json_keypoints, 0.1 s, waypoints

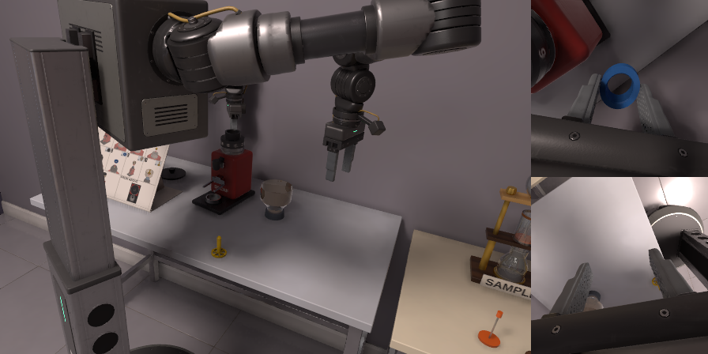R 401 -330 348, 0 0 -100, -98 -17 0, 67. L 577 336 228, 1 0 -100, 49 87 0, 43. Base. Camera -289 -832 703, 61 67 -42, 76 -65 6
{"right": {"points": [401.2, -329.9, 467.6, 444.1, -322.4, 347.6, 358.2, -337.5, 347.7]}, "left": {"points": [575.4, 336.2, 348.1, 592.0, 363.4, 228.2, 561.2, 308.5, 228.1]}, "base": [0.0, 0.0, 0.000]}

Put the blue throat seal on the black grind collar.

{"right": {"points": [401.6, -330.7, 468.1, 444.7, -323.2, 348.2, 358.8, -338.3, 348.1]}, "left": {"points": [567.8, 328.0, 376.6, 585.9, 352.7, 256.5, 549.2, 302.8, 256.7]}}
